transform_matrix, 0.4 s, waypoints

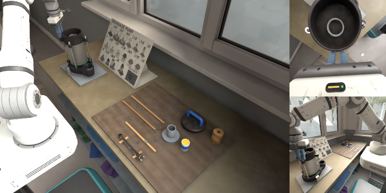R 438 545 243, 0 1 -100, -71 -70 -1, 14. Base. Camera 45 -650 809, 49 55 -68, 74 -67 -1
matrix: 0.703 -0.711 0.003 0.438 -0.711 -0.703 0.008 0.545 -0.004 -0.007 -1.000 0.243; gripper: 0.014
base: 0.000 0.000 0.000

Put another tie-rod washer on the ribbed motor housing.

matrix: 0.703 -0.711 0.002 0.438 -0.711 -0.703 0.007 0.545 -0.003 -0.007 -1.000 0.236; gripper: 0.029
